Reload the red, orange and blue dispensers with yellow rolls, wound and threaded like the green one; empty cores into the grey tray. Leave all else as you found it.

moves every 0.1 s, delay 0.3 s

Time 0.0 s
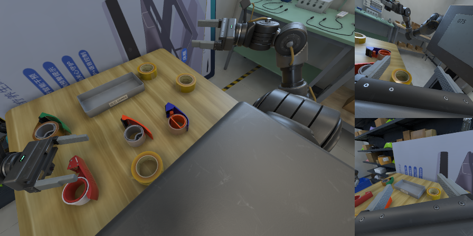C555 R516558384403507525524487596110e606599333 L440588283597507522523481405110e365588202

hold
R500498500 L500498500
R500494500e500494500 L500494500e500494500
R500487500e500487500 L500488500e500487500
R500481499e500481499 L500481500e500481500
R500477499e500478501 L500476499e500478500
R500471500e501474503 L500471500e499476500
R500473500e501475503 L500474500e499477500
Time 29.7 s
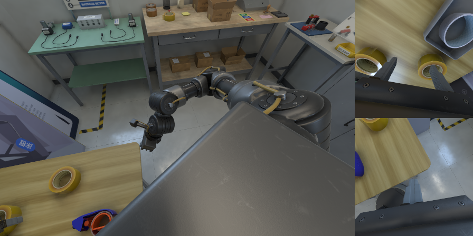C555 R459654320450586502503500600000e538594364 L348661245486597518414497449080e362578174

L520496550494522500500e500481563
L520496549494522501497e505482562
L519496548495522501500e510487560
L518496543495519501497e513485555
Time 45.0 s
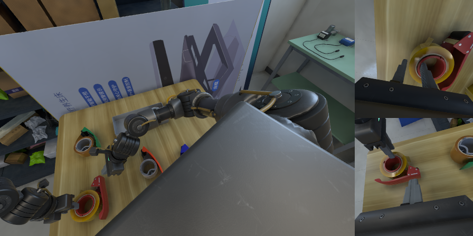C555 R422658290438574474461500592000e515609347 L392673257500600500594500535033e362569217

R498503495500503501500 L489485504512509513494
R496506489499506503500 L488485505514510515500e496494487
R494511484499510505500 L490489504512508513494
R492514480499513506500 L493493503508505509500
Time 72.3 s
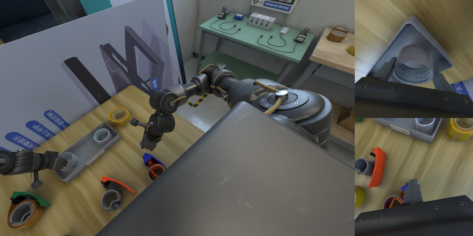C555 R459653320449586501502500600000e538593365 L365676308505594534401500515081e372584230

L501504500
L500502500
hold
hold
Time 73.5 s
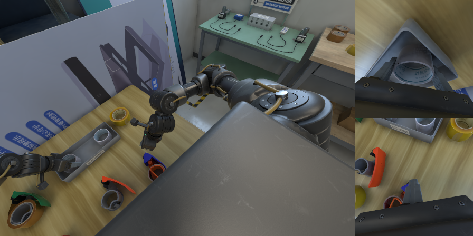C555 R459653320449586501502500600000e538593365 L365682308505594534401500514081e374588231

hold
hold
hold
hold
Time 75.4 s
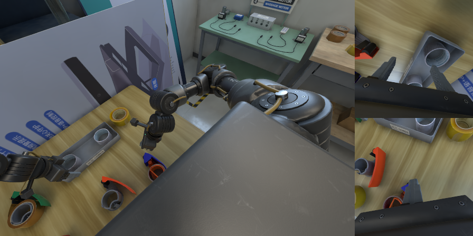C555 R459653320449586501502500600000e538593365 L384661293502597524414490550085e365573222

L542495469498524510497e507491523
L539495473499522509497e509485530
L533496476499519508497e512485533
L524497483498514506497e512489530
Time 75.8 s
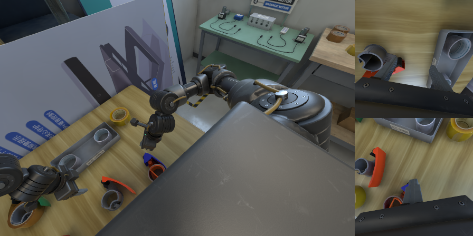C555 R459653320449586501502500600000e538593365 L402659279496598519439483577079e365572224

L516498488499509504497e510491523
R500500500 L507499494499504502497
L502500497499501500497
L500500500499500500497
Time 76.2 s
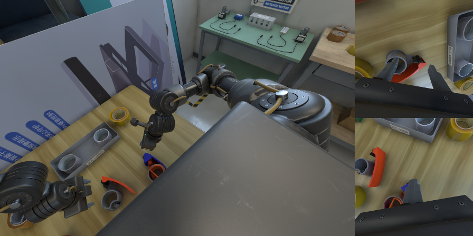C555 R459653320449586501502500600000e538593365 L415657269490597520464478591073e369566236

L500500500500500500497
L500500500500500500497
L500500500500500500497 B500500501
L500500500500500500497 B500500512
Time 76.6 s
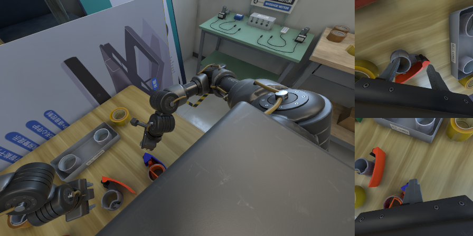C555 R459653320449586501502500600000e538593365 L417657268489598519467478592067e371565239

L500500500500500500497 B500500530
L499500499500500499497 B500500547
R498500498 L498500498500500499497 B500500553
L499500498500500500497 B500500549
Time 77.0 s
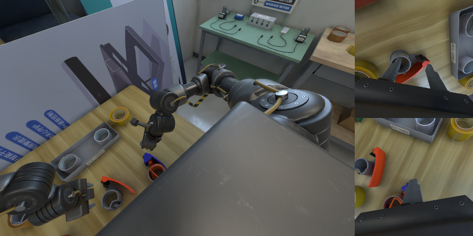C555 R459653320449586501502500600000e538593364 L417657268489597520468478592061e371565239

L501500499500500500497 B500500535
L502500501500500500497 B499500516
R503500502 L502500502500500500497 B492500503
B480500498
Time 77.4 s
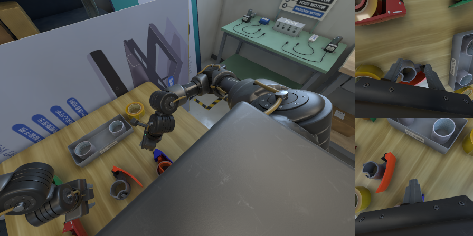C555 R460653320450586502502500600000e539593365 L417657268490598519467478592055e371565239

R502498499500500500500 B466500499
R502497496 B454500500
B444500500
B438500500
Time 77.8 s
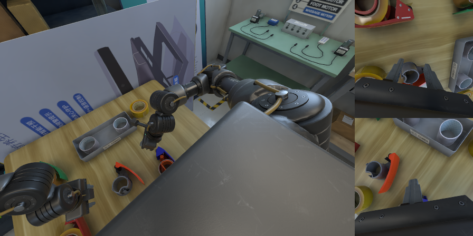C555 R460653320450586501502500600000e540592362 L417657267490598519467479592050e372565236

B435500500
B435500500
B440500499
B446500499
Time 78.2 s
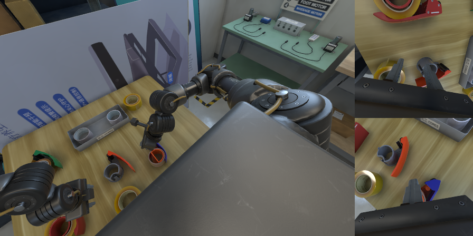C555 R460653321450586501502500600000e538592365 L417657268490598520467478592050e370565239

B458500500
B470500500
L498501503 B484500500
B496500494
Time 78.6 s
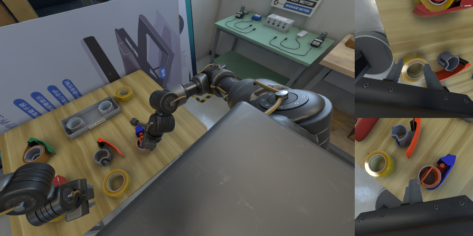C555 R459653321449586502502500600000e537593365 L417657268490597520467478592050e370565239

B500500480
L499501502 B501500461
B500500446
R504499500 B500500440
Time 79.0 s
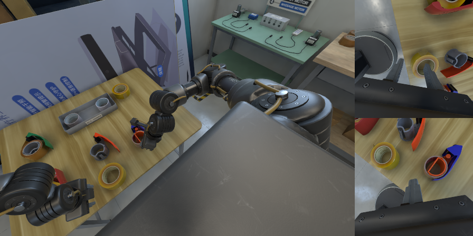C555 R459653321450586502502500600000e538593365 L417657268490597520467478592050e370565239

B500500443
L500500500 B500500456
B500500474
hold
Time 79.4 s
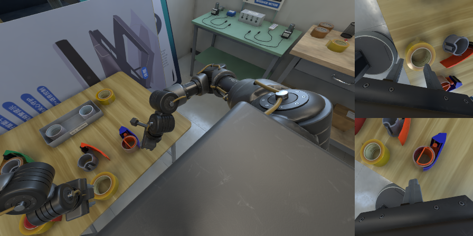C555 R460653320450586501502500600000e538592365 L417657268490598520467478592050e370565239

R498499498 L499500498
hold
hold
hold
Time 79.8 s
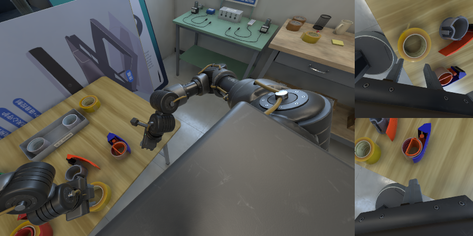C555 R460653320450586501502500600000e538592364 L417657268490598519467478592050e370565239

L500503498499500499496
L498507495497500499500
L496514491495499497500
L495519487493499496500
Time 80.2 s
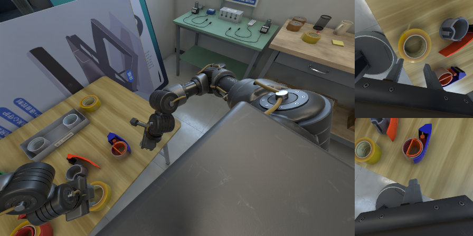C555 R459653320450586501502500600000e538592365 L417657268490598519467478592050e370565239

L494524485491499495500
L494527484490500495500
L495526486492499496500
L497522489494499497500
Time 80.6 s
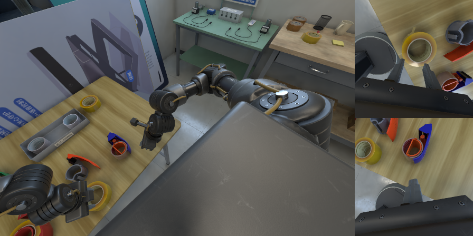C555 R459653320450586501502500600000e538592365 L416662265493599513466485593046e369568235

L499518494497500498500
L499515498498500499500
L500512500
L500510500
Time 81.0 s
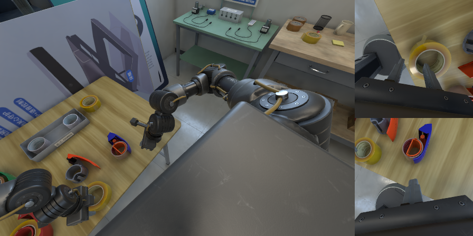C555 R459653320450586501502500600000e538592365 L414672259499600501465498594046e369575230

L500507500
L500504499
L500502500
hold
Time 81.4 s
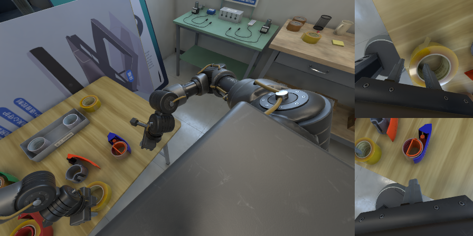C555 R459653320450586501502500600000e538592365 L414678259500600500465500594046e369579229

hold
L500500500500500500494
hold
hold
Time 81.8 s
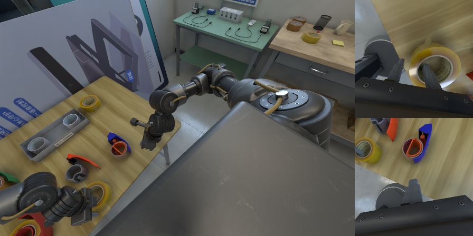C555 R459653320450586501502500600000e538592365 L414679259500600500465500594046e370580229

L500499500500500500494
hold
L500500500500500500494
hold
L500500500500500500494
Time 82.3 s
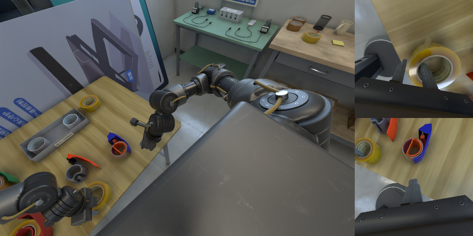C555 R459653320450586501502500600000e538592365 L414679259500600500465500594034e370580229

hold
L500500500500500500494
hold
hold
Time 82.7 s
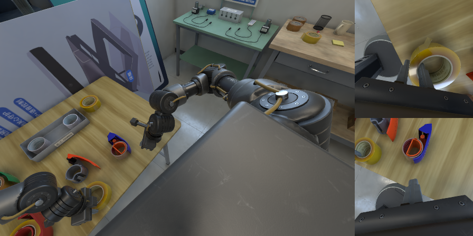C555 R459653320450586501502500600000e538592365 L414679259500600500465500594022e370580229

hold
L500500500500500500494
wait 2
L500495500
L500489500e497490502
R499500499 L500479500e496483504
R497500498500498501500 L501471500e494479503
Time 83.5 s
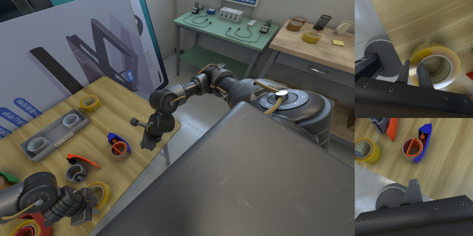C555 R459653320450586501502500600000e538592365 L414679259500600500465500594021e370580229

R488501495499494502500 L500462500e494474503
R479503491499489503500 L499458500501502500500e495470503
R466504485499483505500 L498463499500507500500e494470502
R457506479498477507500 L497471499500513500500e495476500
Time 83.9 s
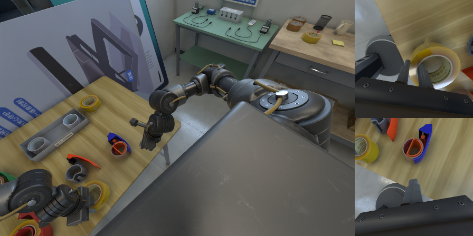C555 R459653320449586501502500600000e538593364 L414672259500600500465500594021e368574230

R451506477497474508500 L495484498500521500500e496485497
R449506476497473509500 L493493497500529500500e496492494
R452505478497475508500 L492501495500534500500e496497492
R460504481498479507500 L491504496501535500500e496498491
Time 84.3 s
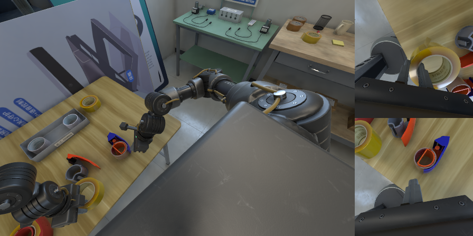C555 R446655314446583488480501598000e534597362 L413657258500600500473500596021e366563231

R470502486498484506500 L492504497501534500500
R481501491499490504500 L493503497501529500500
R492501496 L496502498501521500500
L498501498501513500500
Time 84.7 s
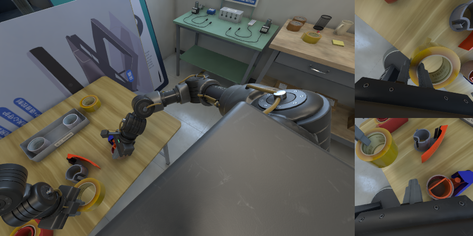C555 R428657306446577465448501585000e521600357 L410656257500600500517500598021e365561228

R501500500500500500500 L499500499500507500500
hold
R500500500
hold
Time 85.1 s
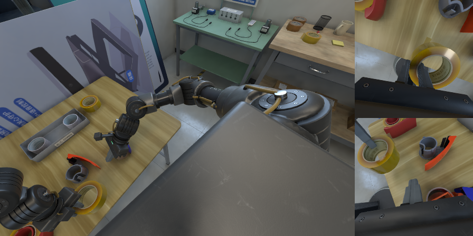C555 R423658303446574460440500580000e517600355 L408658256500600500548500588021e363561225

hold
B503500500
B513500503
B528500506
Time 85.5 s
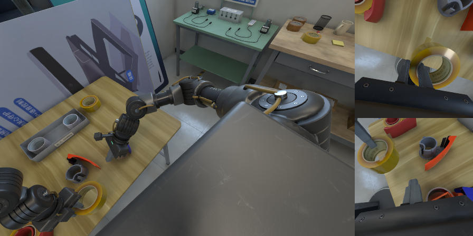C555 R423658303446574460440500580000e517600355 L408658256500600500550500587021e363561225

B542500509
B553501511
B560501514
B563501513
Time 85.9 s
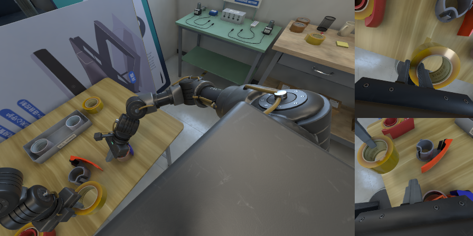C555 R422657304446574460440499580000e517600355 L407658256500600500550500587021e363561225

L501499499 B561501512
B555501512
B546500510
B534500506
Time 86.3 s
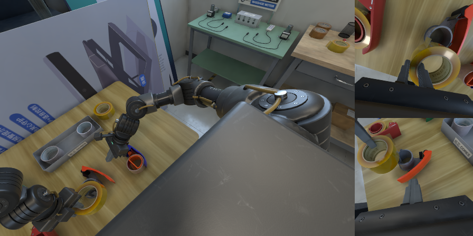C555 R423658303446574460440500580000e520600353 L408658256500600500550500587021e366561224

B519500504
B506500507
B500500518
B499500530
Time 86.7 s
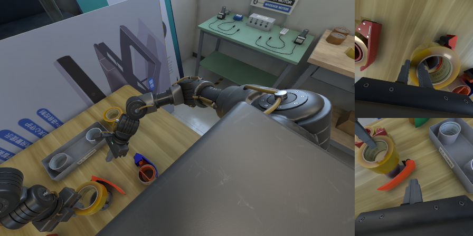C555 R423658303447574460440501580000e519600353 L408659255501600499550500587021e365561224

L499499499501500500500 B500500533
R497501500 B500500523
hold
R502499501
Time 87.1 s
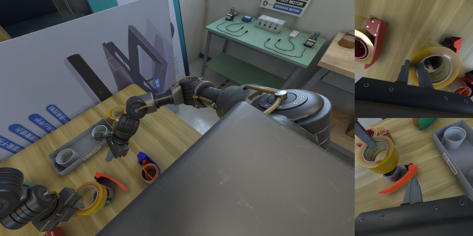C555 R422658303446574460440500580000e517600356 L407658256500600500550500587021e363561228

R504499501 L503498501
hold
hold
hold
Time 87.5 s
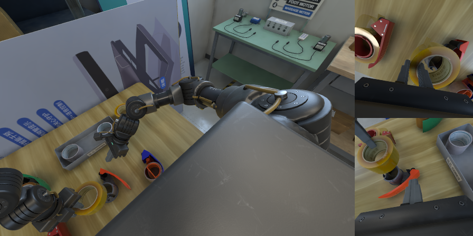C555 R423658303446574460440500580000e516600355 L408658256500600500550500587021e363561225

hold
hold
hold
hold
